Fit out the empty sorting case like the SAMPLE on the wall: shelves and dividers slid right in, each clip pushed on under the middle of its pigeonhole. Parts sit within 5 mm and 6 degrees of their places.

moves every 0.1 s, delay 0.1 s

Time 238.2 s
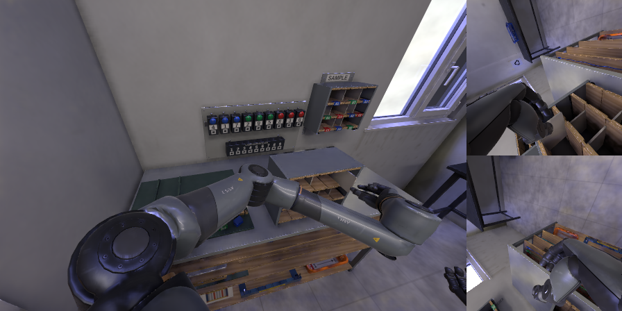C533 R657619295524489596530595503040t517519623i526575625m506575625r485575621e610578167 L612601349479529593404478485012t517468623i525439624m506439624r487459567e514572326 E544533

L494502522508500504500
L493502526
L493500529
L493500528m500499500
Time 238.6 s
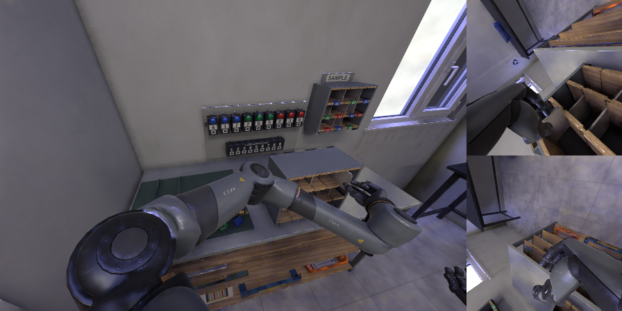C533 R657619295524489596530595503040t517519623i526575625m506575625r485575621e610578167 L609602358478513597405474482012t517468623i525439624m506439624r487459567e513571328 E544533

L494500523
L496500517
L497499512
L499499507
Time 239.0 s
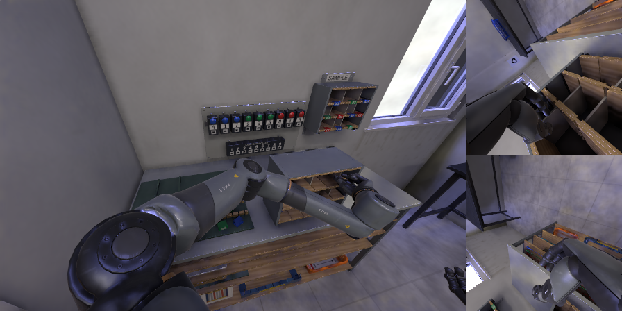C533 R657619295524489596530595503040t517519623i526575625m506575625r485575621e610578167 L607602368478514596405474482013t517468623i525439624m506438624r487459567e509570330 E544533

L499500503
L499500501
hold
Lm500500501
Ri500501500
Rt515507501i501510500m500505501r500501500
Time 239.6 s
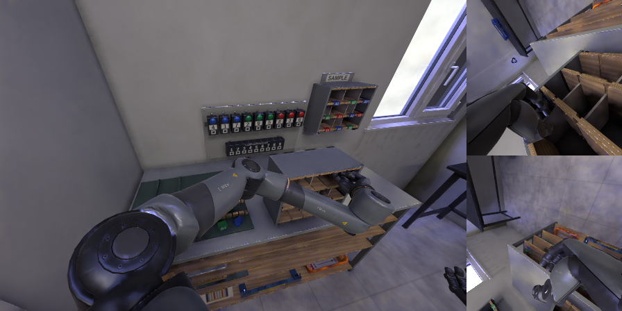C533 R657619295524489596530595503040t517519623i526575625m506575625r485575621e610578167 L607602370478514597405474482013t517468623i525439624m506438624r487459567e508570331 E544533

Rt540525494i503532495m500520503r499512501
Rt552546479i505551484m500554495r497529500
Rt538562462i506554474m500567480r495556485
Rt503563456i504537477m500553476r495552480
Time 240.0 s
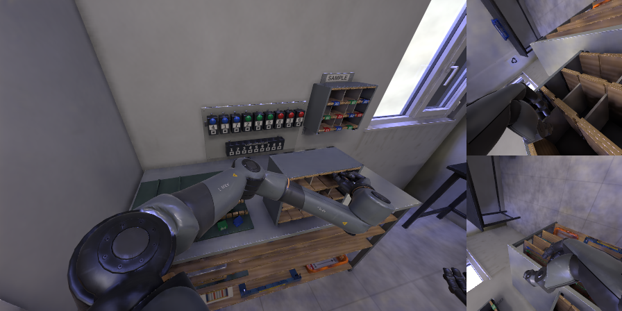C533 R657619295524489596530595503046t555539619i529605621m506598628r484588622e610578167 L607602370478514597405474482013t517468623i525439624m506438625r487459567e508570331 E544533

Rt485544469i502517486m500526481r496537478
Rt490517488i500503497m500504496r499510492
Rt496502500i498479514m500491507r500499500
Rt500489511i493431516m500445522r502476515
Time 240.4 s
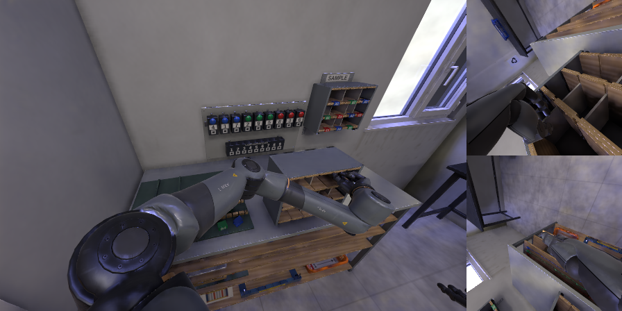C533 R657619295524489596530595503028t562601576i533640599m506650605r479640601e610578168 L607602370478514597405474482013t517468623i525439624m506438625r487459567e508570331 E544533

Rt492479519i492406483m500403498r507425511
Rt480470522i494427451m500406457r508403473
Rt477473516i498468451m500444443r505427442
Rt483483509
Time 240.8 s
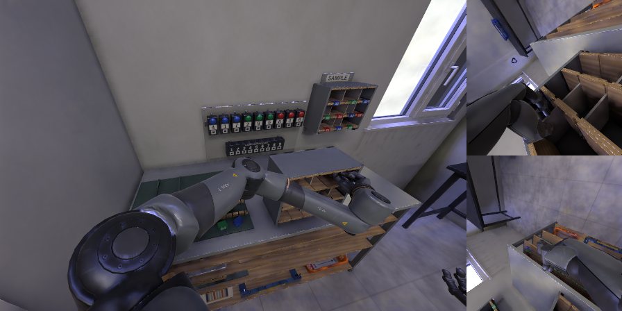C533 R657619295524489596530595503000t555582594i524546590m506554608r486566614e610578167 L607602369478514597405474482013t517468623i525439624m506438625r487459567e508570331 E544533

Rt493493503i500500493
Rt497498501i500500498m500500493 L499500502500500500500
R500500501501500501500i500500498m500501495r500500498 L499500500
R503499503502503504500t498500500 L501500494
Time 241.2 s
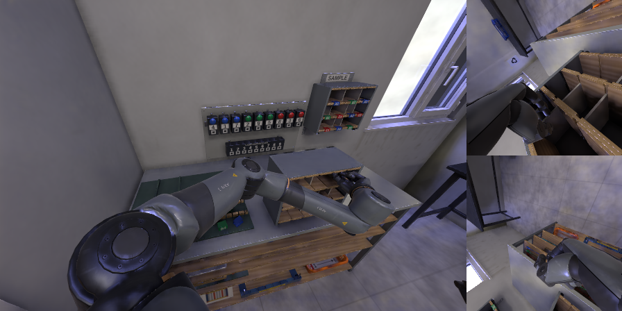C533 R657619295524489596530595504000t539565602i525542566m506539567r487538560e610578168 L607602369478514597405474482013t517468623i525439624m506438625r487459567e508570331 E544533

R506499506503507508500t498500500 L503500486m500501500
R511498511506512515500t498500499 L505500473
R515499514508516521500 L505500463e510501492
R516497517509517523500 L495502457498499500500e504501496
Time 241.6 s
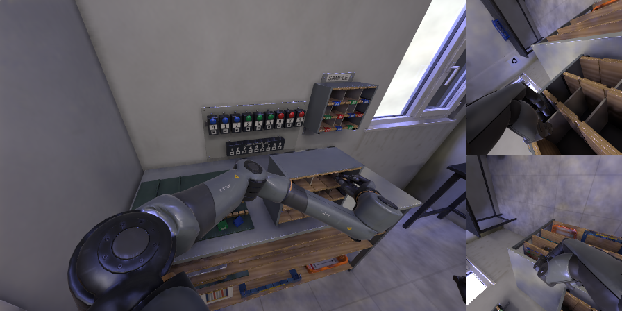C533 R660618297536487593518598506000t538564603i525542565m506540565r487537559e611579170 L608602363478514597405474482012t517468623i525439624m506439625r487459567e510571329 E544533

R515497518509518524500 L482503459496498499500
R512497518509518524500 L464504468493497498500
R508496520509519524500 L450506475491495498500
R505496520508518524500 L444506480490494498500e467508517
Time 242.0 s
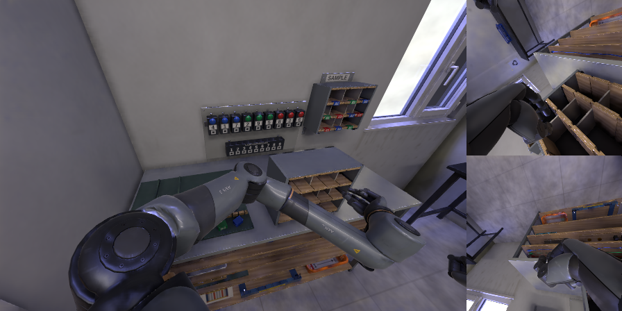C533 R668618305562493578486597520000t538563602i525542565m506540565r487537559e612583181 L600604346477520595405474482012t517468623i525439624m506439625r487459567e507573331 E544533

R503496520508518524500 L443506481490495498500
R501496520508518525500 L443506481491495498500
R497496521507518525500 L444506483491494498500
R493493521507518524500 L443507488490494497500
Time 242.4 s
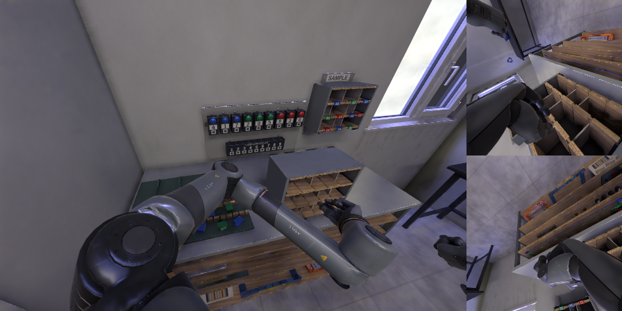C533 R670617314582515555457580542000t538563602i525542565m506540565r487537559e612587198 L573608336471536589405475479012t517468623i525439624m506439625r487459567e488579338 E544533

R489492522506518524500e494506534 L441508493489494497500
R485491523506519524500i500500499e493503536 L440510500488494497500e445502506
R482490523505519524500e493498536 L442511508487494497500e437494504
R479487523505519524500 L446512520487493497500e430485500
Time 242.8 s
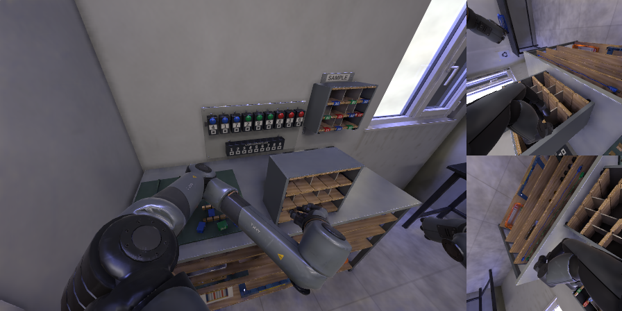C533 R666615322585539536447560560000t538563602i525542565m506540565r487537559e610588209 L551611333467550580406476477012t517468623i525439624m506439625r487459567e471581340 E544533

R476485523504519524500 L452513531487494496500e427474494
R473483523503519524500 L459514541488496495500e430463488
R469480523503520525500 L465515547489497494500e439453484
R465477522502521524500 L468519549490500491500
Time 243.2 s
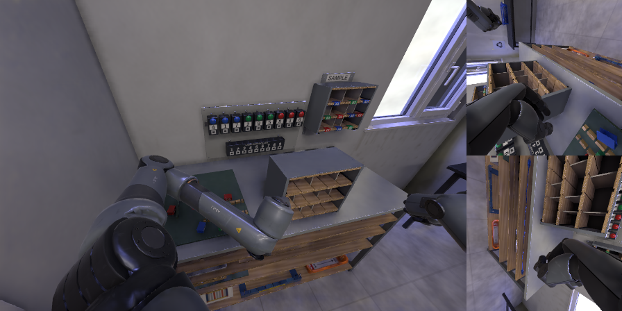C533 R653608332570570513451534580000t538563602i525542565m506540565r487537559e606584229 L528619348466568564406477474012t517468623i525439624m506439625r487459567e433564336 E544533

R463475521500521523500 L471522547492503487500
R461473519500520522500 L474525543495507483500
R461473517499519520500 L479527538498510481500
R458470516498520520500 L483526529499511483500
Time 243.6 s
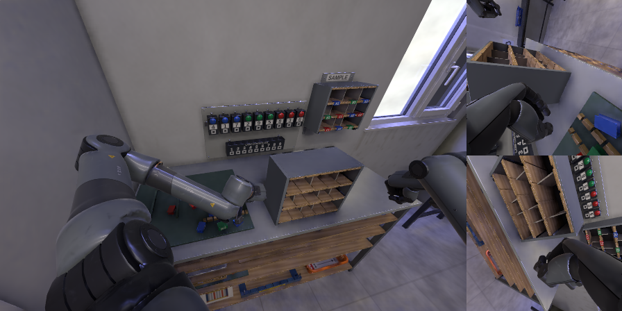C533 R638599339547588497467521592000t538563602i525542565m506540565r487537559e601578239 L518627365481579558403492479012t517468623i525439624m506439625r487459567e421550328 E544533

R456467516498520520500 L488521519500510487500
R455466514497520519500 L492515509500506493500
R454465512496520518500 L496508502
R462471509497517514500e490476513
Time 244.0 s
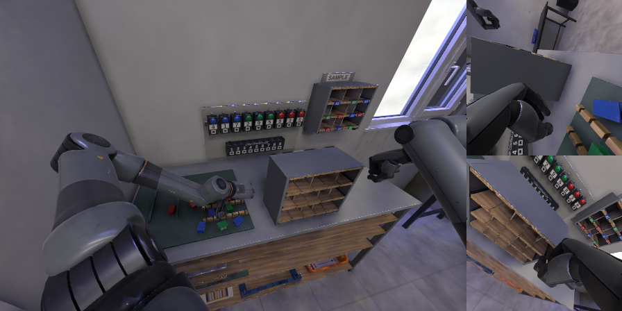C533 R618586346516597484491518598000t538563602i525542565m506540565r487537559e594568251 L512636375504581559401511492012t517468623i525439624m506439625r487459567e417548324 E544533

R474481505498512510500e498481505
R488490502499506506500e501488501 L501500500
R496496501500502502500e500496501
hold
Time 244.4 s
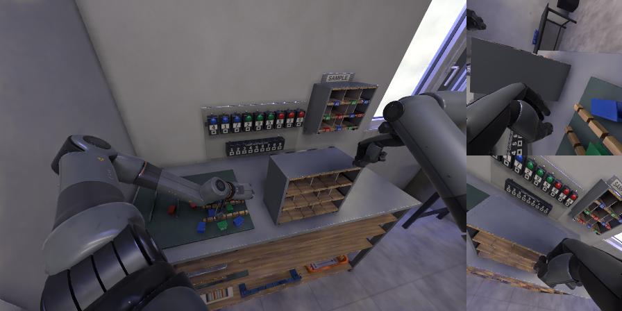C533 R605577349497598479506521598000t538563602i525542565m506540565r487537559e591560255 L513637375505581559401511492012t517468623i525439624m506439625r487459567e417550324 E544533

hold
hold
hold
hold
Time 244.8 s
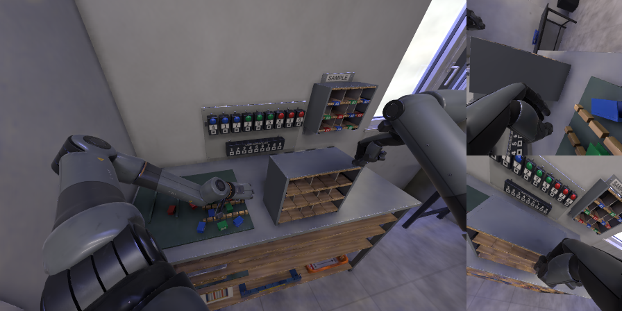C533 R604576349497598479506521598000t538563602i525542565m506540565r487537559e591560255 L513637375504581559401511492012t517468623i525439624m506439625r487459567e417550324 E544533

L501500499
hold
hold
hold
Re506495496
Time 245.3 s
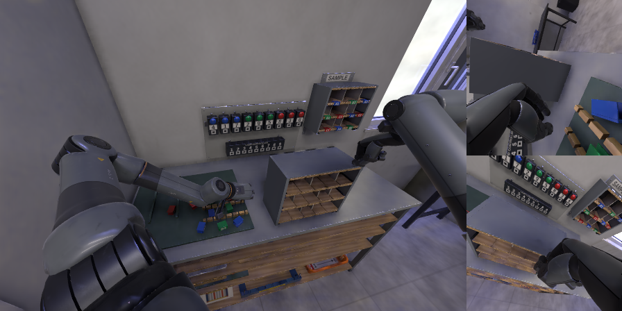C533 R604577349497598479506521598000t538563602i525542565m506540565r487537559e591560255 L513637375505581559401511492012t517468623i525439624m506439625r487459567e417550324 E544533

Re513487491
Re514483490
Re513480490
Re511477490 Le500501500
